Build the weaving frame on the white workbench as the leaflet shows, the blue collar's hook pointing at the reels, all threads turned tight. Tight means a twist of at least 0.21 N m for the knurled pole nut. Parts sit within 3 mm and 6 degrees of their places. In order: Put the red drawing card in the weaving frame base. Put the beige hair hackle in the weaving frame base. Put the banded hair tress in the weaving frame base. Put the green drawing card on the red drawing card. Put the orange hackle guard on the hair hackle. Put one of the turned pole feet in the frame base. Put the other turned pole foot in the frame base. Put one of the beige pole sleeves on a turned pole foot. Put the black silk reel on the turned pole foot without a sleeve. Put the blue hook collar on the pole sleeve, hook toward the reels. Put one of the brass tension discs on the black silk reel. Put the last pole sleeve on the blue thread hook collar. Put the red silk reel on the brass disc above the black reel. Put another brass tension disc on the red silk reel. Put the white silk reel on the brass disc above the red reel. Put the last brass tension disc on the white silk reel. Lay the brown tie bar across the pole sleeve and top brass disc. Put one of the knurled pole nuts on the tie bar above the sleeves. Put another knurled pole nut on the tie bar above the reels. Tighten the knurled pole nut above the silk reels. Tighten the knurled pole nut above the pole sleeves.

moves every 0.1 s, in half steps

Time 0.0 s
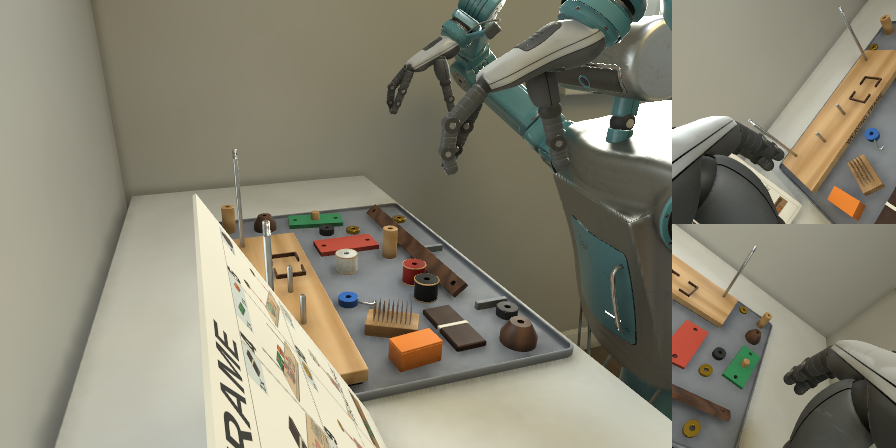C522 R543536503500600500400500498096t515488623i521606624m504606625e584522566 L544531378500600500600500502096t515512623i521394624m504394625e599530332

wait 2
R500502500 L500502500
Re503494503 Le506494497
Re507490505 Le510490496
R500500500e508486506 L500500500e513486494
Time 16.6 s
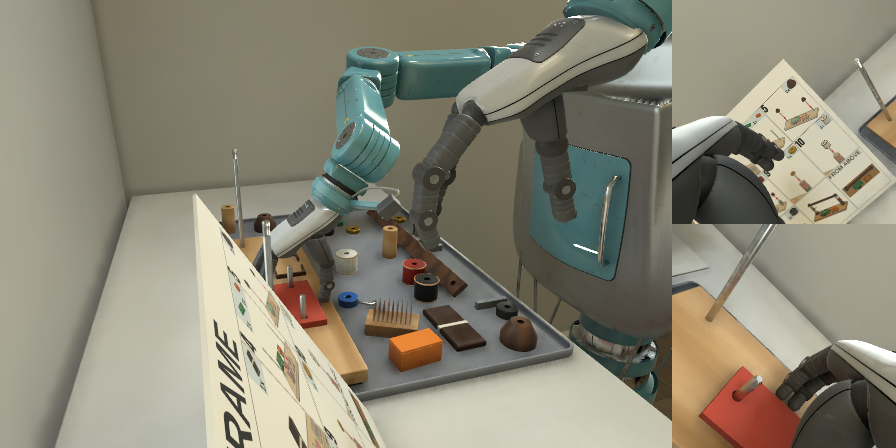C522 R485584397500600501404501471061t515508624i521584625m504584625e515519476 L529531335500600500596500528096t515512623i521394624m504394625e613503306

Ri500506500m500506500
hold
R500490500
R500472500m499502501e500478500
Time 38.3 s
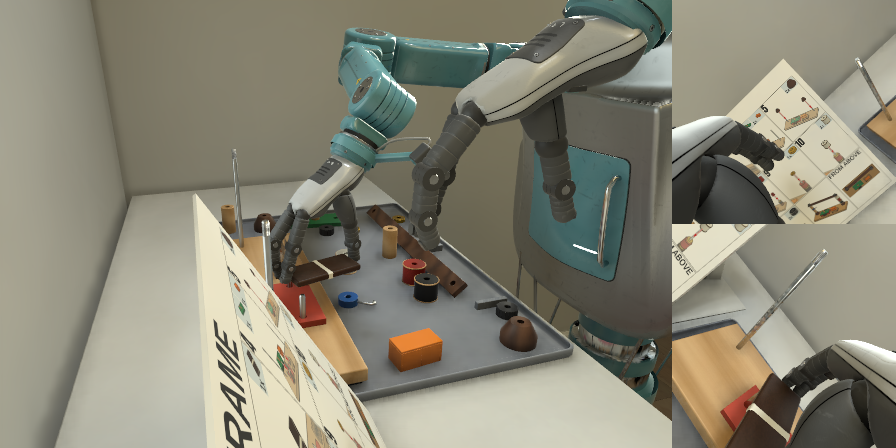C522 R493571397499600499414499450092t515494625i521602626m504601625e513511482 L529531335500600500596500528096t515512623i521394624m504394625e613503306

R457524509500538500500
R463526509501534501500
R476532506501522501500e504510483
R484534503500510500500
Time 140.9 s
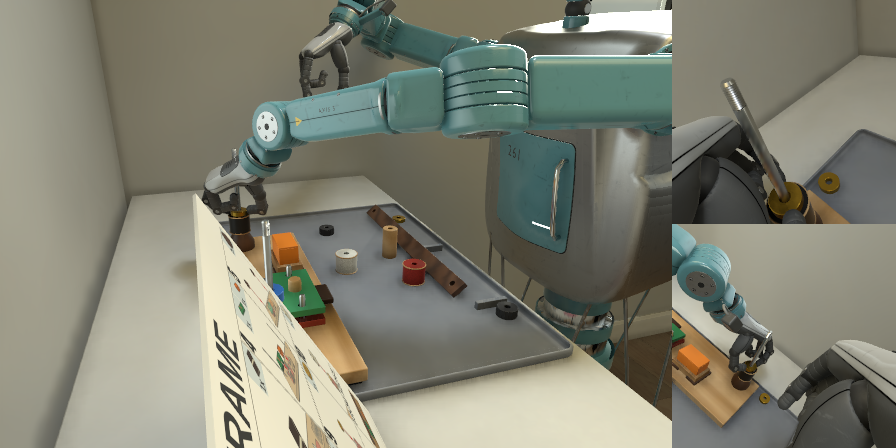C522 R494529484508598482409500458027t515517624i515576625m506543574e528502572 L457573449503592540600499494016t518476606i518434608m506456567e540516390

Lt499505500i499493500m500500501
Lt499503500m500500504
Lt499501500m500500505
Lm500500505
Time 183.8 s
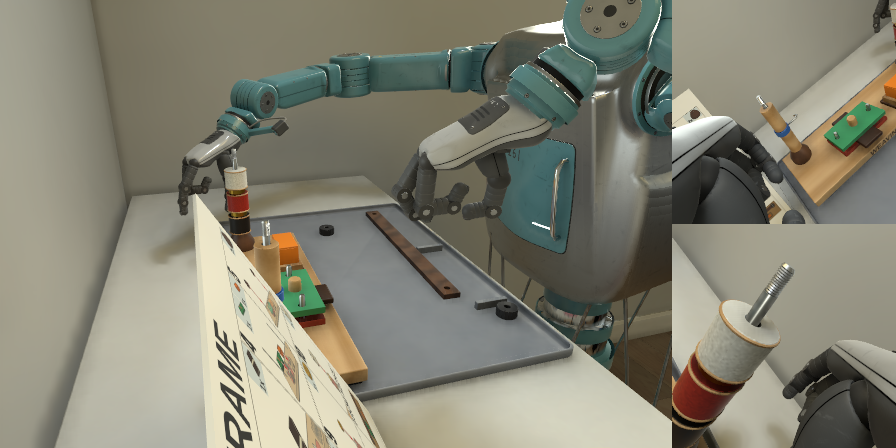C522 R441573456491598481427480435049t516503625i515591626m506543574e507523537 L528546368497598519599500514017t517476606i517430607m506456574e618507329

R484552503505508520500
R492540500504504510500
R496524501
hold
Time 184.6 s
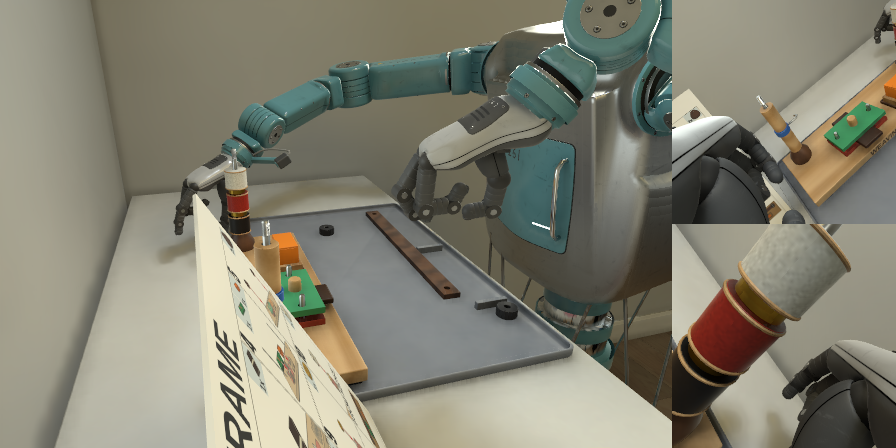C522 R438582456481597484427475437049t515503625i515590625m506544574e507527536 L528546368497598519599500514017t517476606i517430607m506456574e618507329

R500522500
R500526500
R500522500
R503514503
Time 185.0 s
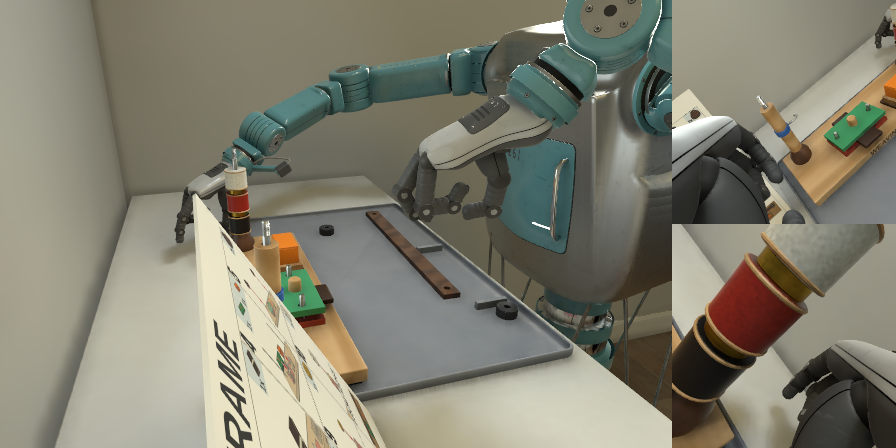C522 R438586456481597484427475437049t515503625i515590625m506544574e508530536 L528546368497598519599500514017t517476606i517430607m506456574e618507329

R507510507
R514510512t501499499
R522510518
R526510523t501495499
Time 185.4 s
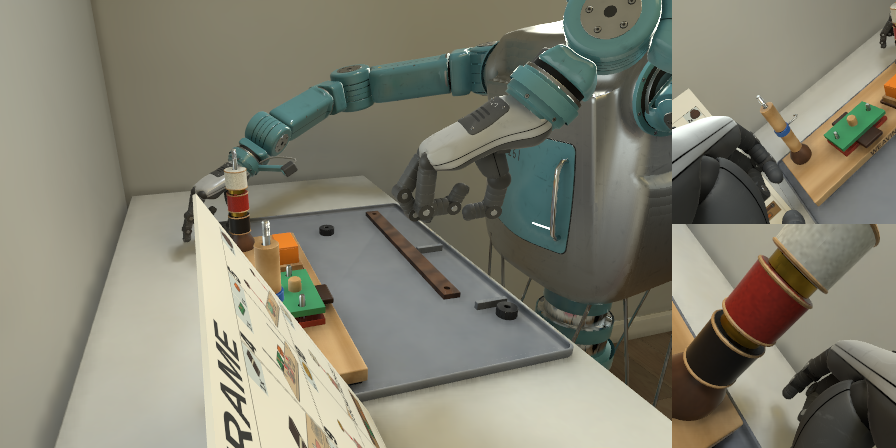C522 R441586459481597484427475437043t515509624i515590625m506544574e508530539 L528546368497598519599500514017t517476606i517430607m506456574e618507329

R527508524t501493500
R527508524t501492500e511498533
R524508521t501491500
R520508517t501490499
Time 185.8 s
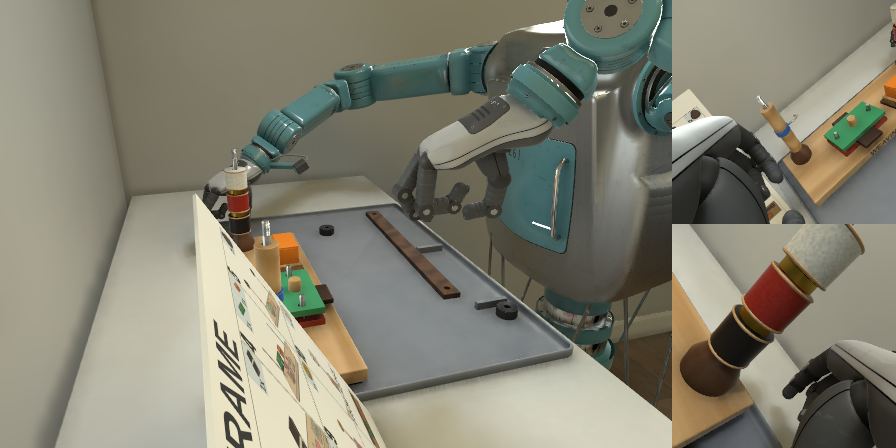C522 R446586462481597484427475437045t515507624i515590625m506544574e510530545 L528546368497598519599500514017t517476606i517430607m506456574e618507329

R514508512
R507506507t501490499
R504502504
R503490503
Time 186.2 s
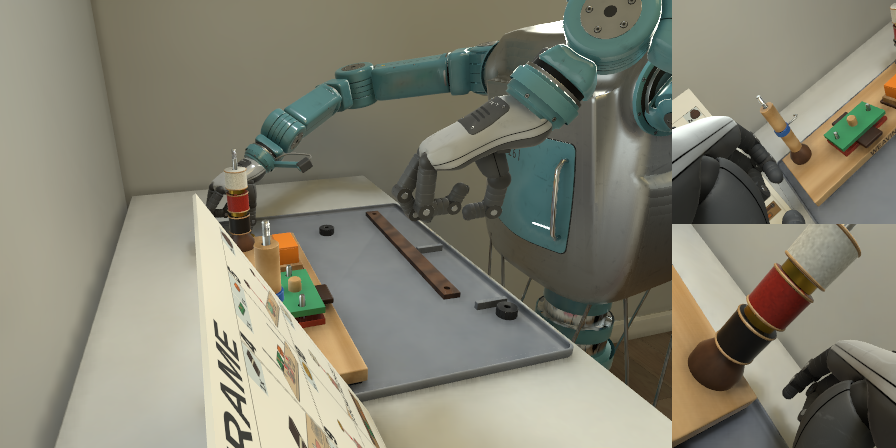C522 R447586464481597484427476437052t516500624i515590625m506544574e511529547 L528546368497598519599500514017t517476606i517430607m506456574e618507329

R501478501
R500478500t499500500
Rt499505501
Rt499506501
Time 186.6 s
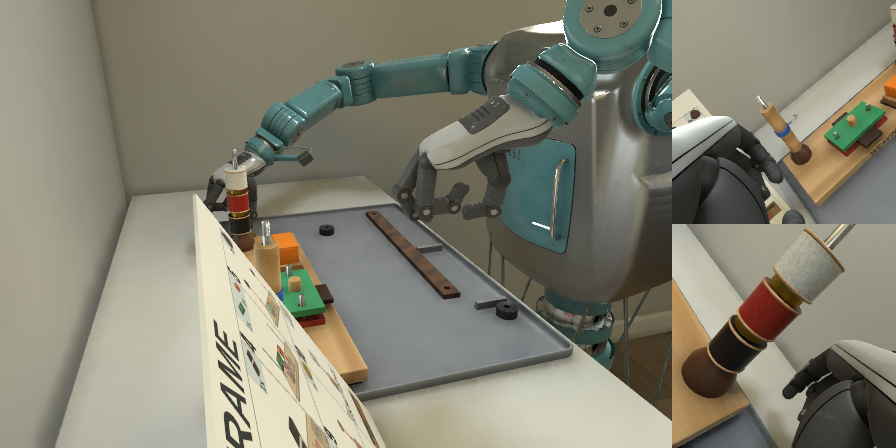C522 R447583464481597484427475437052t515500624i515590625m506544574e511528548 L528546368497598519599500514017t517476606i517430607m506456574e618507329

hold
hold
R503496503497498494500t500502498i500495491
R505494506495496488500t501507493i501489483
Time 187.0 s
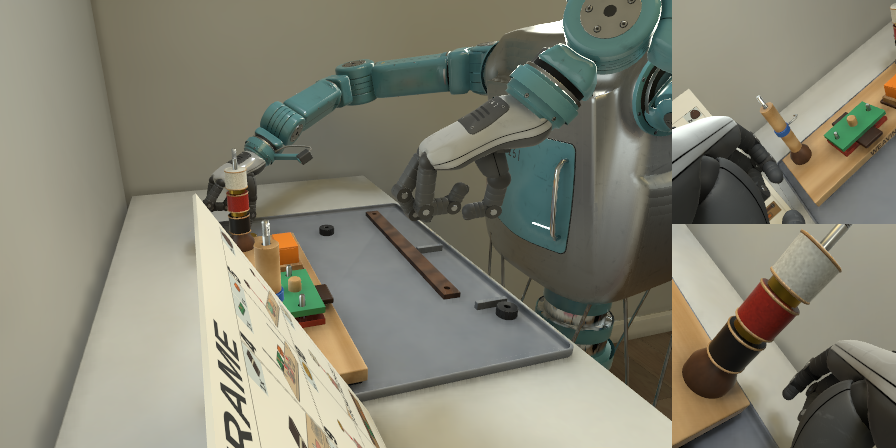C522 R448582464484597483427477436046t515504624i515586621m506544574e511528548 L528546368497598519599500514017t517476606i517430607m506456574e618507329

R511498512493496480500t501512484i501489483
R516508515490496471500t501511484i501491490
R519512518489496467500t500509488i500497497
R520514517489496464500t500504495i500497499
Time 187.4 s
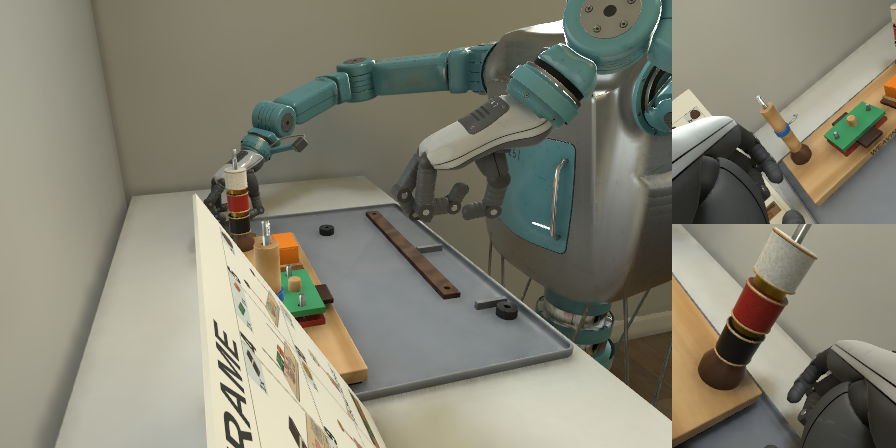C522 R452584467504597476425487435027t516517607i516575608m506544574e512526550 L528546368497598519599500514017t517476606i517430607m506456574e618507329

R520514517489496464500
R519512515489496467500t500502500
R516512512491498475500t500504499i500496499m500500498
R511510509492500483500t500501500i500499500m500499500
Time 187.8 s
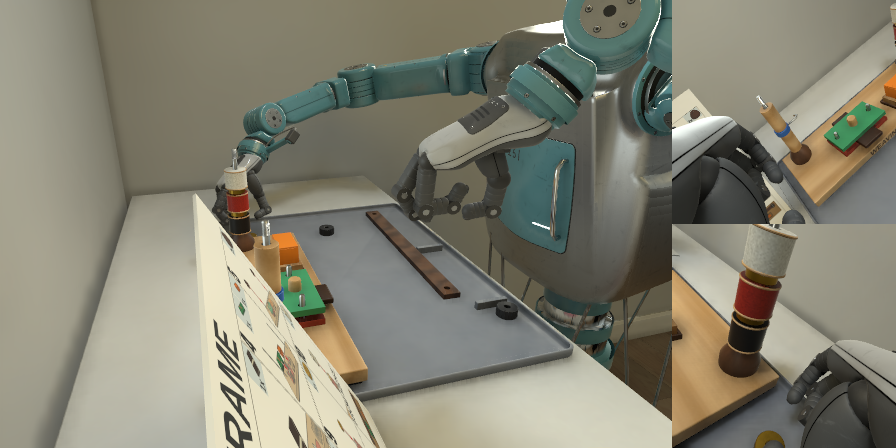C522 R456586469523593471425498434024t516520606i517574607m506544574e513530550 L528546368497598519599500514017t517476606i517430607m506456574e618507329

Rt500502500i500497500m500500499
R501504501t501499500i500502501m500500501
hold
Rt500499500
hold
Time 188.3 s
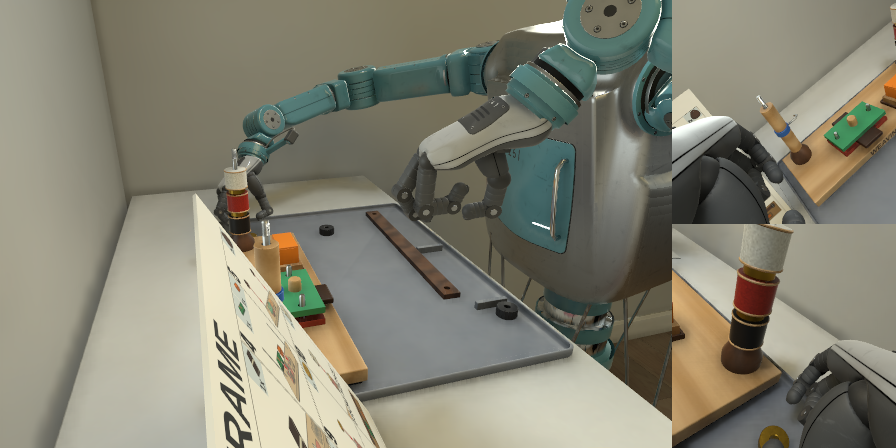C522 R457587470526591469424499435024t517520606i517574608m506544574e513531550 L528546368497598519599500514017t517476606i517430607m506456574e618507329

R500510500
R501528499e499506493
R503540500
R500542500
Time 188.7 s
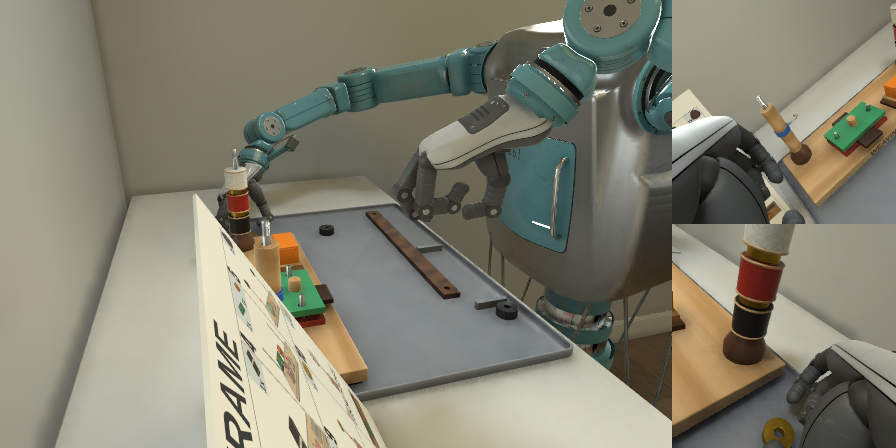C522 R457591470526591469424499435024t516520606i517574608m506544574e513532549 L528546368497598519599500514017t517476606i517430607m506456574e618507329

R500534500
hold
hold
hold
Rt500502500i500497500
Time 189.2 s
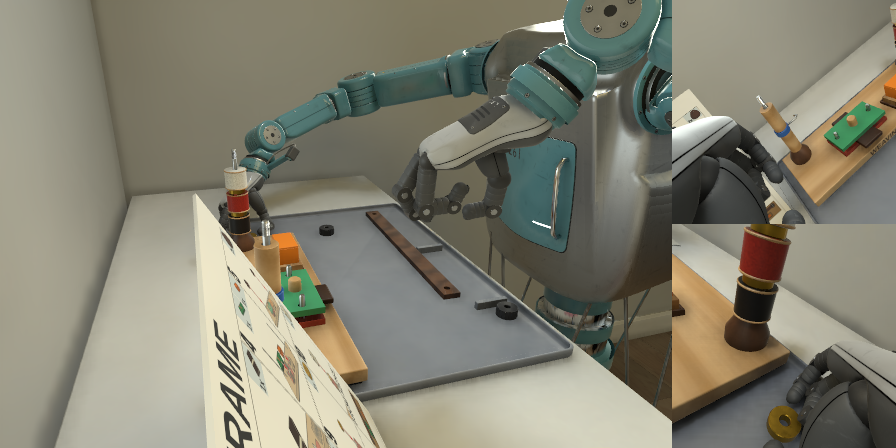C522 R457595470526591469424499435024t517520606i517574608m506544574e513534549 L528546368497598519599500514017t517476606i517430607m506456574e618507329

Rt500504500i500495500
hold
Rt500505500i500495500
Ri500495500
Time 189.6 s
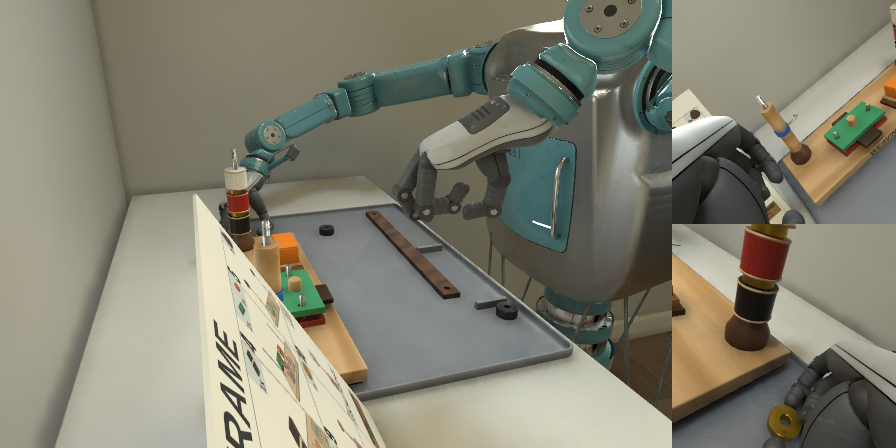C522 R457595470526591469424500435019t517522606i517568608m506544574e513534549 L528546368497598519599500514017t517476606i517430607m506456574e618507329

Ri501495500
Rt500503500i501495500
Rt500503500i501495500
Rt500503501i499500500
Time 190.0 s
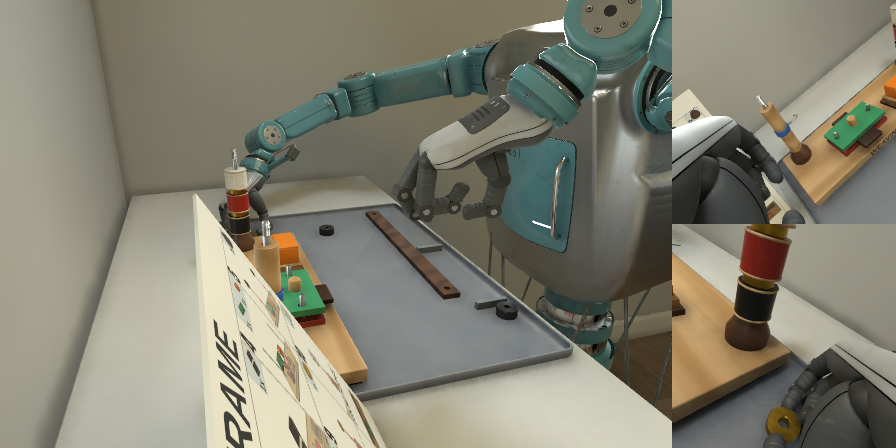C522 R457595470526591469424499435014t518525606i518564608m506544574e513534549 L528546368497598519599500514017t517476606i517430607m506456574e618507329

Rt500501500i500499499
Rt499503499i500497498m500500497
Ri501495498
R500502500t499504499i501494498m500500497
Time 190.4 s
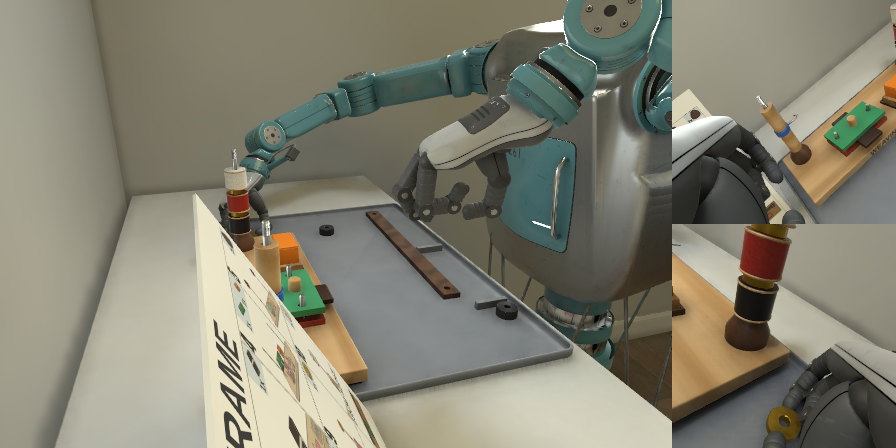C522 R457595470526591469424499435013t518526606i518565608m506544572e513534549 L528546368497598519599500514017t517476606i517430607m506456574e618507329

R500484500m500500497
R500462500m500500497
R499428496t500502499i501495498m500500497
R499404490500502500500t500500499i501496499m500500497
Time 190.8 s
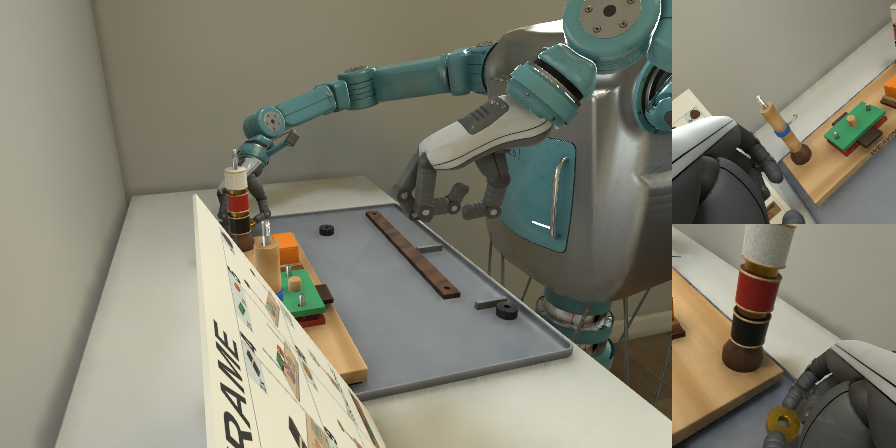C522 R457588470526591469424499435013t518527607i518565608m506544569e513531550 L528546368497598519599500514017t517476606i517430607m506456574e618507329

R497392481t499500499m500500497e493444501
R497390476500504500500m500500499e490442495
R499390472500504500500e491444487
R499390469500504500500m500500501
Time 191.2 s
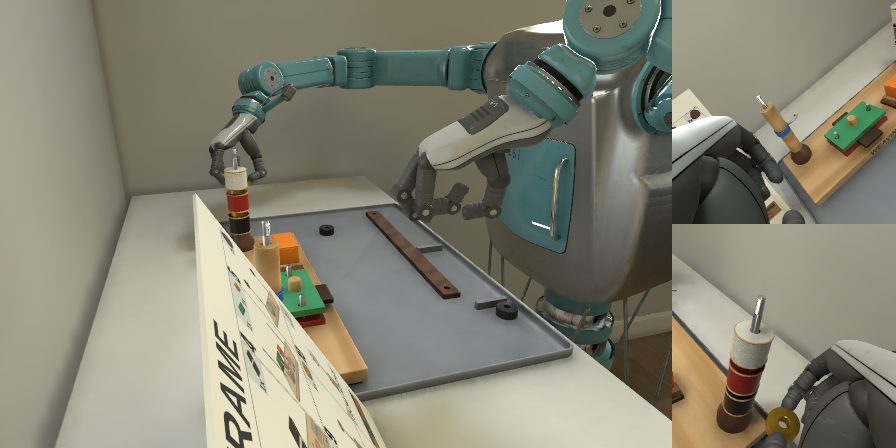C522 R456562464525591468422499437013t517526607i518564608m506544567e511520549 L528546368497598519599500514017t517476606i517430607m506456574e618507329

R499394457500504500500
R501404445500506500500
R504416432
R506432432500504500500
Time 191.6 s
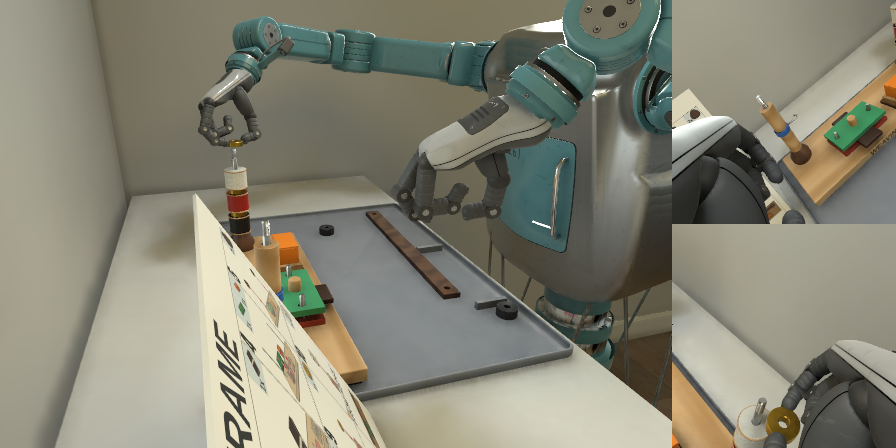C522 R457543452524591468421499439013t517526607i518564608m506544567e509510541 L528546368497598519599500514017t517476606i517430607m506456574e618507329

R505472452e493478466
R503508476e497494484
R499518493
R500508497
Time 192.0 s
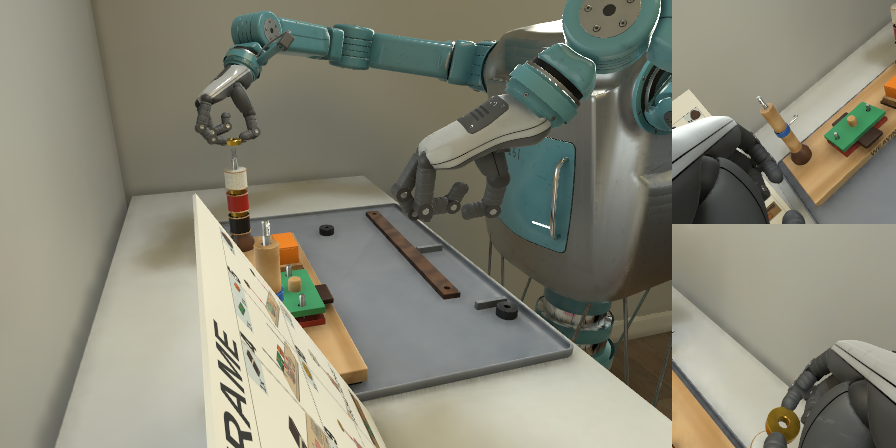C522 R457543448524591467420500440013t517526607i518564608m506544567e508508536 L528546368497598519599500514017t517476606i517430607m506456574e618507329

hold
hold
hold
R500502500
R500506500
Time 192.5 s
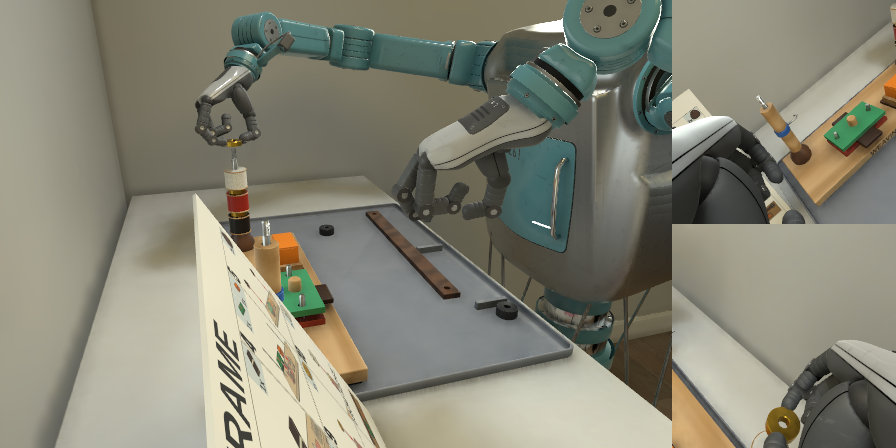C522 R457543447524591467420499440013t517526607i518564608m506544567e508508536 L528546368497598519599500514017t517476606i517430607m506456574e618507329

R499510499
R499512499
R499512499
R500512500
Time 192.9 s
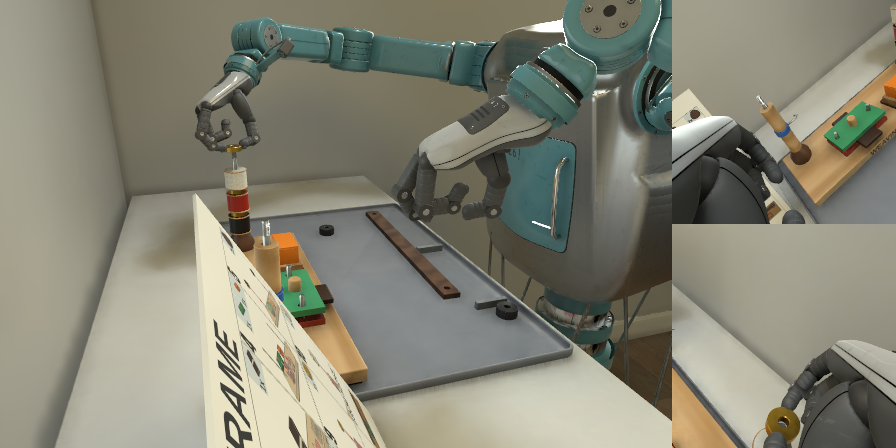C522 R457546447524591467420499440013t517526607i518564608m506544567e507509536 L528546368497598519599500514017t517476606i517430607m506456574e618507329

hold
R500504500
hold
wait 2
R500508500
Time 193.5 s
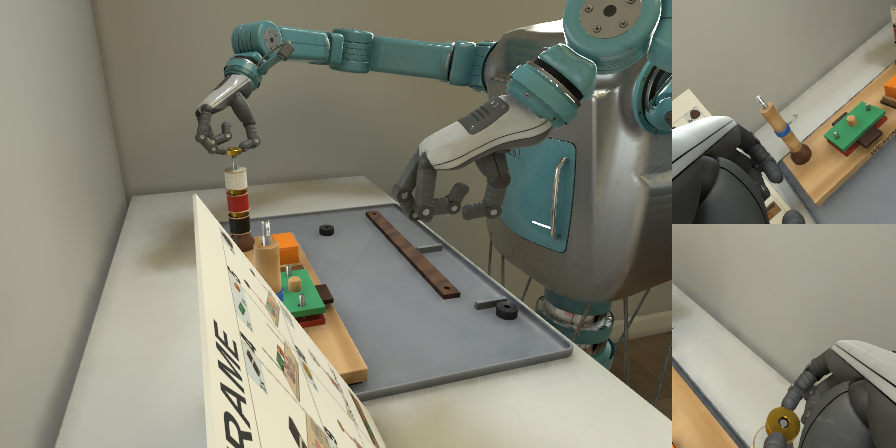C522 R457547447524591467420499440013t517526607i518564608m506544567e507510536 L528546368497598519599500514017t517476606i517430607m506456574e618507329

R500516500
R500526500
R500528500
R500526500
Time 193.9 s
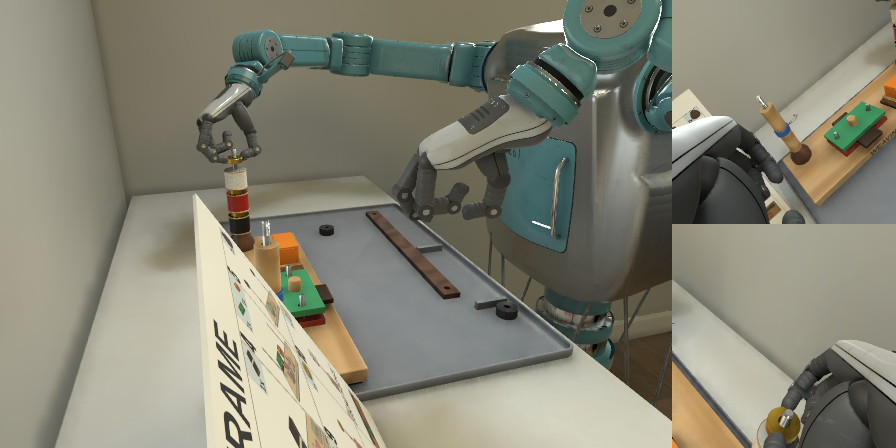C522 R457550447524591467420499440013t517526606i518564608m506544567e507512536 L528546368497598519599500514017t517476606i517430607m506456574e618507329

R500518500
hold
hold
hold
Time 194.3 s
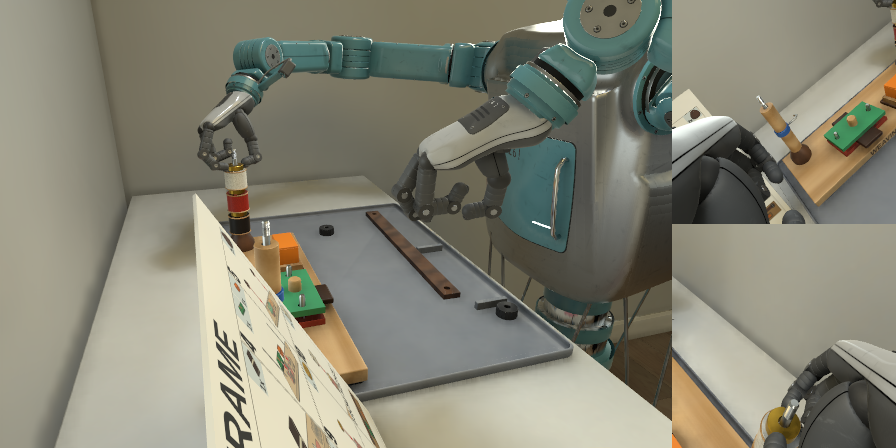C522 R457553447524591467420499440013t517526606i518564608m506544567e507513537 L528546368497598519599500514017t517476606i517430607m506456574e618507329

Ri500498499 L492502521t499504500i499496500
Rt499500500i500499500 L484504544497498500500
R499498501t500499500i500501500 L472508574494498500500
Rt500498500i500502500 L465512593494496500500t500502500
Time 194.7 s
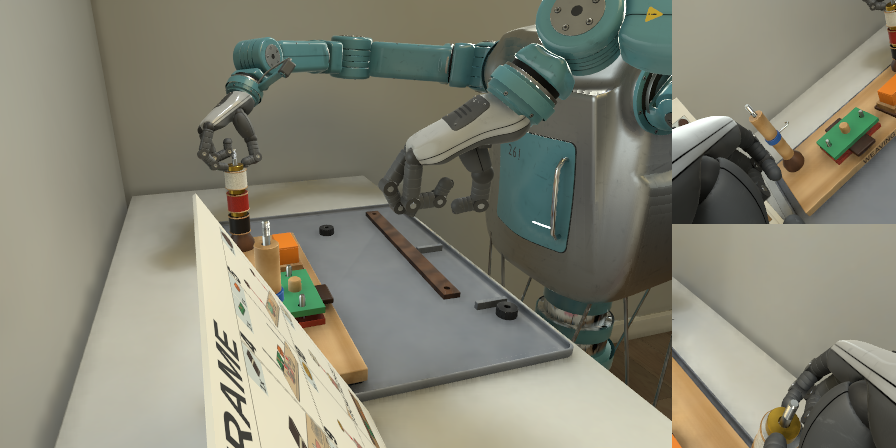C522 R457553447524592467420499440014t517525607i518565609m506544567e507513537 L525547376497598517599500515023t516479606i516427608m506456574e611502330

Rt500497500i500503500 L461514606494496500500e391438534
R499500501t500496500i500503499 L462516610494496500500e384438548
R492496515i499506500m500500503 L469520612494496500500e382444563
R487488530t500499500m500500505 L477528612494496500500
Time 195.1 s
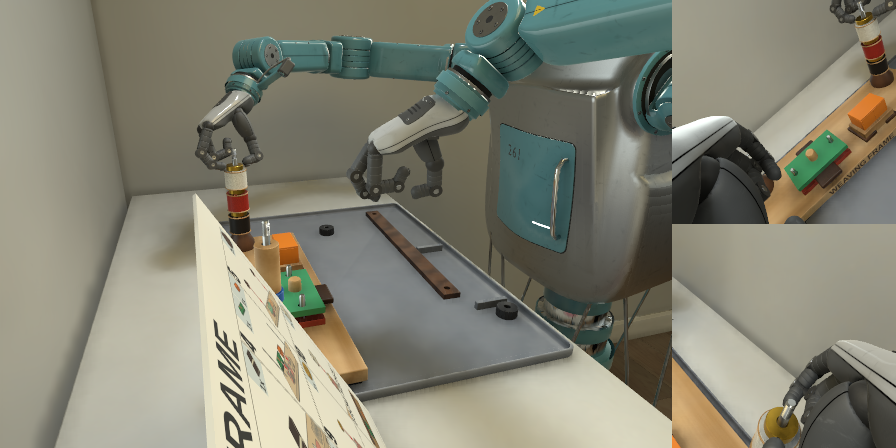C522 R456553448524592467420499440020t517521607i518569608m506544568e507513537 L517550398498599512598500518024t517480606i516426608m506456574e587490339

R503476548503504500500t500501500i499503500m500500505 L487534611494496500500
R531466558506506503500m500500504e522466561 L499542609494494500500
R558458561508510506500i500500499e533456575 L513548604494494500500
R576458558511510506500m500500502 L523554600493496498500
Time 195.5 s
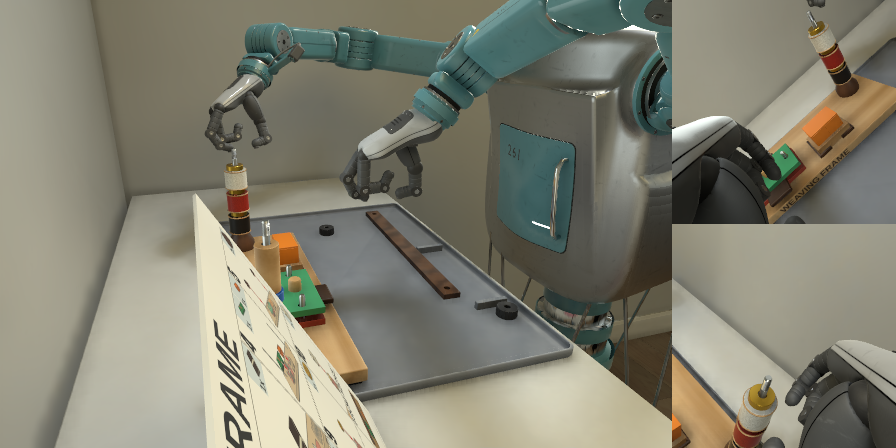C522 R461546459520593469417499444021t517522607i517572608m506544573e512508549 L516559421498600508598500521024t517480606i516426608m506456574e565486357

R585460553511510506500 L530560596494496497500e418508606
R584458551511512506500 L535562592496496498500
R584458554511512503500 L538562593494496500500
R582458555511510503500 L539562591494496500500
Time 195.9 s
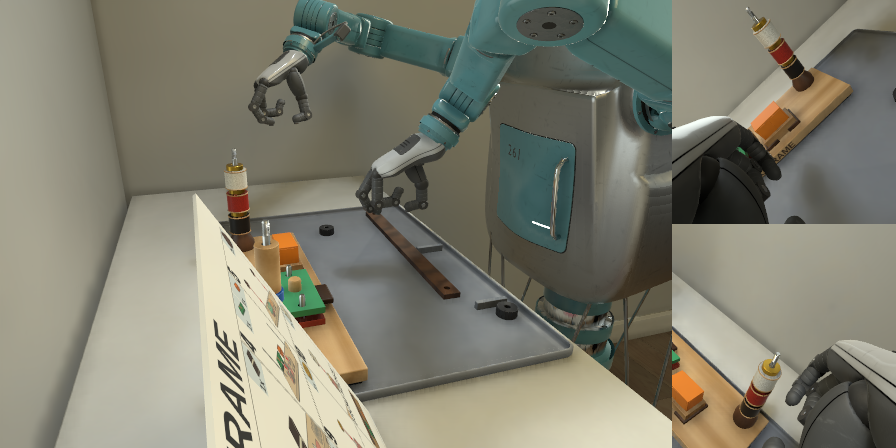C522 R478538471513596475413499451021t517522607i517572607m506544574e520502562 L523571440499600503597500524024t517480606i516426608m506456574e549490379

R576460555511510503500 L536562588494496500500e450562609
R567460553511510503500 L533560581494498500500e460586590
R552468542508508503500 L524554556496498498500e472592555
R535476530507504502500 L513546529e485576525
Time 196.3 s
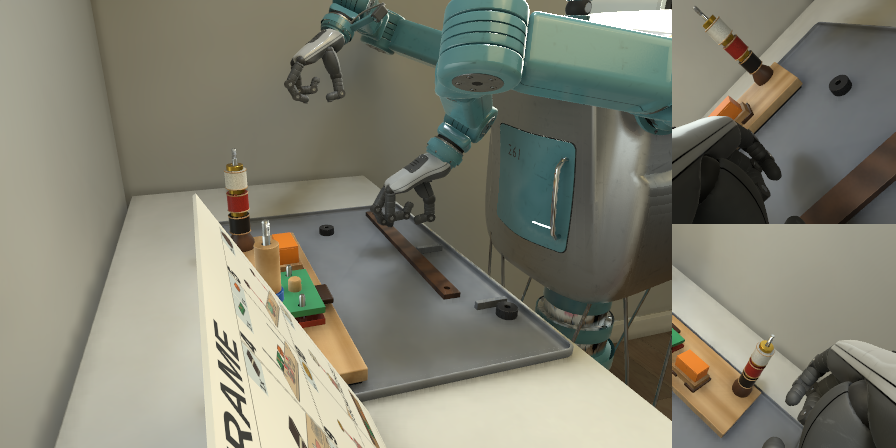C522 R492530482508598480410499457021t517522607i517572607m506544574e529500571 L530583456500600499597500526024t517480606i516426608m506456574e540506398

R519488515 L505528509e494544505
L501510501
hold
hold
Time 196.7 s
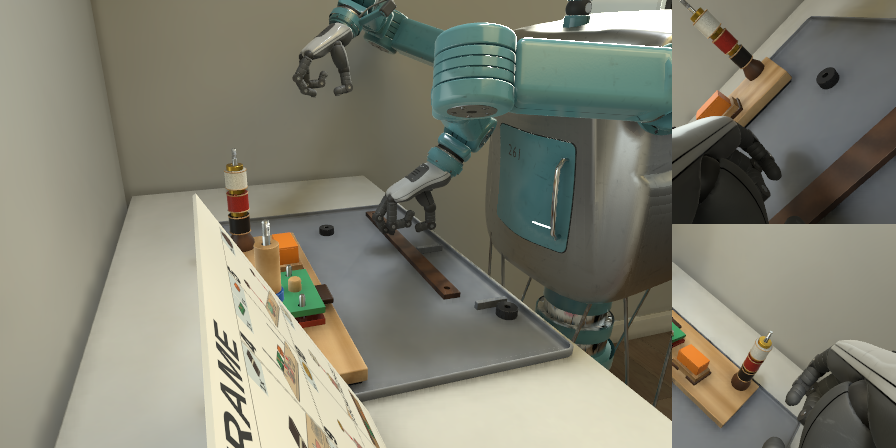C522 R494529484508598482410500457021t517522607i517572607m506544574e530499572 L530587457500600499596500526024t517480606i516426608m506456574e539511399

hold
L499518499e499526496
L497536500e498552491
L497544500e499564490
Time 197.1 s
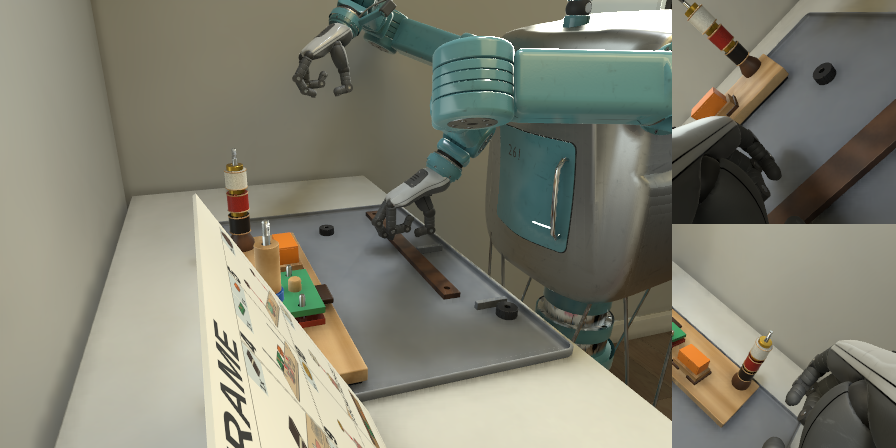C522 R494529484508598482410500457021t517522607i517572607m506544574e530499572 L530590457500600499597500526024t517480606i516426608m506456574e539516398

L499538499e502556490
L500522497e502534493
R500500500
L500504500
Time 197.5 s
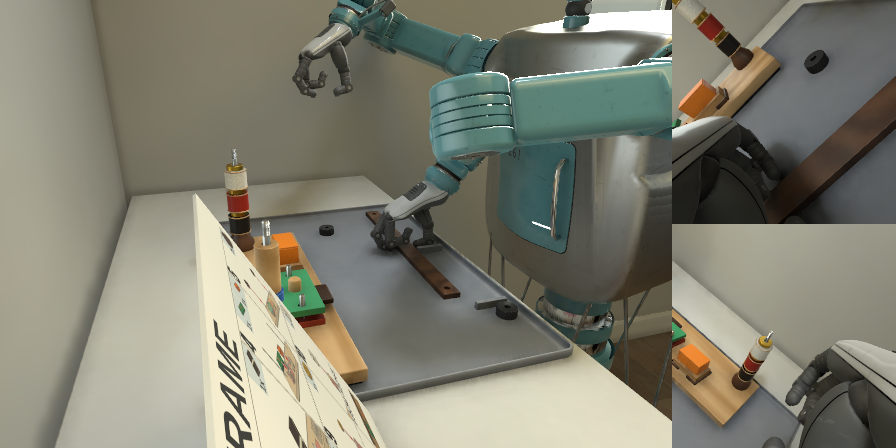C522 R494529484508598482410500457021t517522607i517572607m506544574e530500572 L530595457500600499596500526024t517480606i517427607m506456574e539524397

Li500499501
hold
L500502500
Le502512496
hold
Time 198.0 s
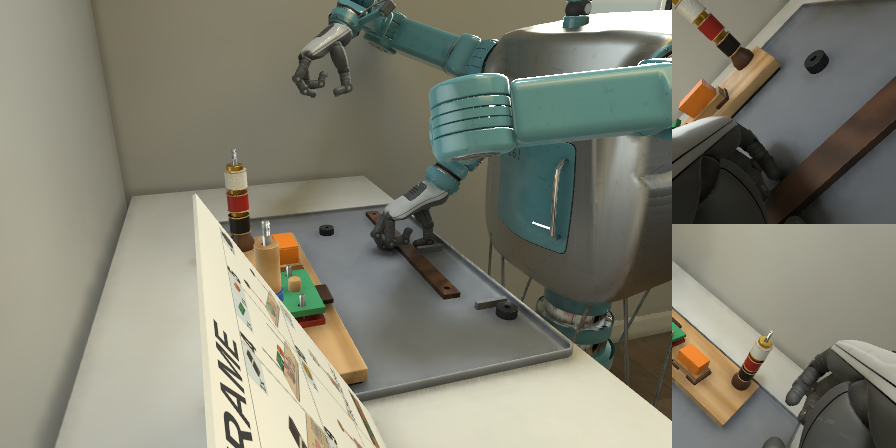C522 R494529484508598482410500457021t517522607i517572607m506544574e530499572 L530595457500600499596500526024t517480606i517427607m506456574e540525396

hold
hold
Lt500496500i500504501
hold
Li500504501
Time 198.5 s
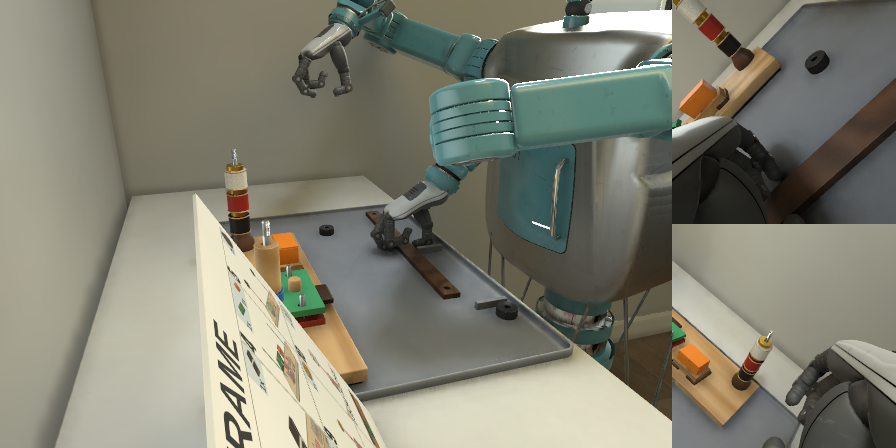C522 R494529484508598482410500457021t517522607i517572607m506544574e530499572 L530595457500600499596501526021t517478606i517428607m506456574e540525396

Lt501496500i501505500
Li501505500
Li501505500
Lt500498500i500505500
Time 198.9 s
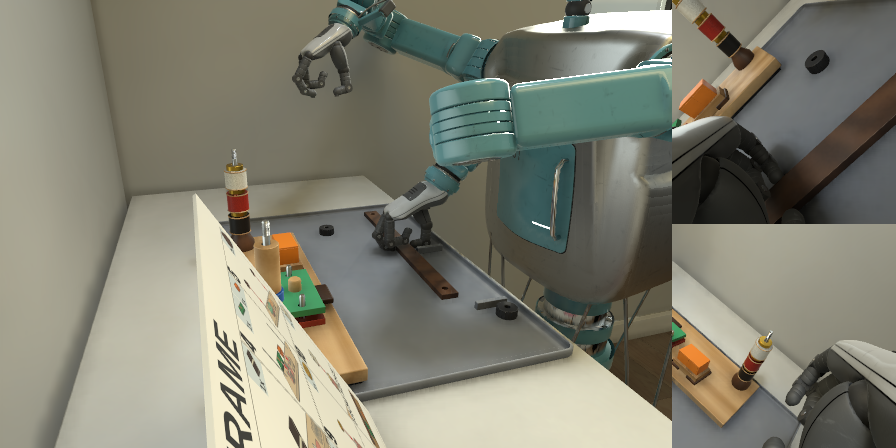C522 R494529484508598482410500457021t517522607i517572607m506544574e530499572 L530595457500600499596500526015t517475606i518433607m506456574e540525396

Lt500497500i499500500
Lt500500499i500501500
Lt500496498i501505498m500500498
Lt501493497i502509497m500500497
Lt501492498m500500497
L500490500t501491498i502510497m500500497e502506493
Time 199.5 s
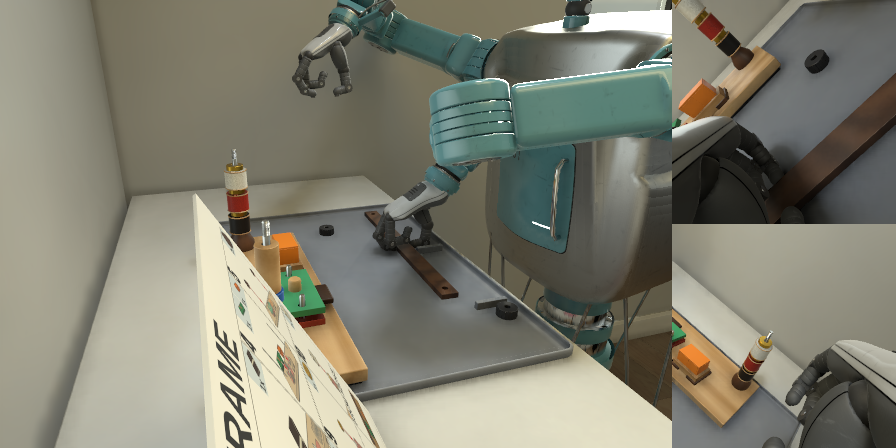C522 R494529484508598482410500457021t517522607i517572607m506544574e530499572 L530595457500600499596500526013t517473606i518435607m506456571e540525396

L497472497t500491497m500500497e502508485
L481452485t500490496i501511496m500500497e504496469
L459442467m500500497e505472449
L440436452e509456438
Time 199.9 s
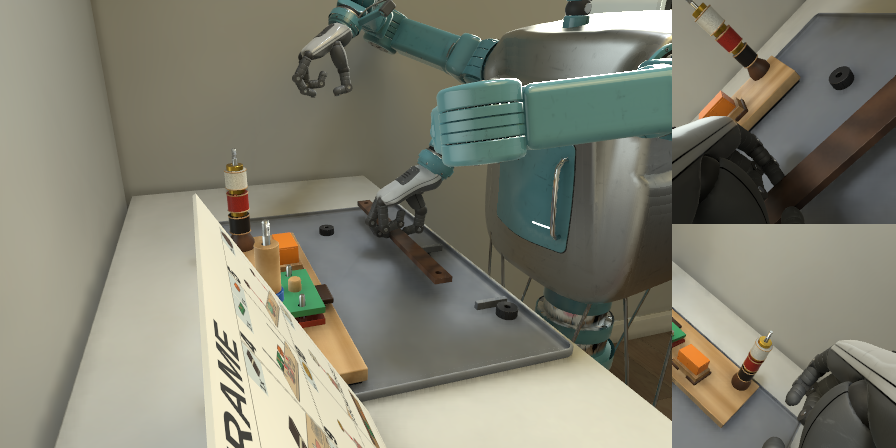C522 R494529484508598482410500457021t517522607i517572607m506544574e530499572 L524585452500600499596500526013t517473607i518435608m506456567e540524390

L431438444500498500500t501490496i502511495m500500497e513452434
L425438441e519454437
L427438440m500500497e522458440
L428438441e523462445
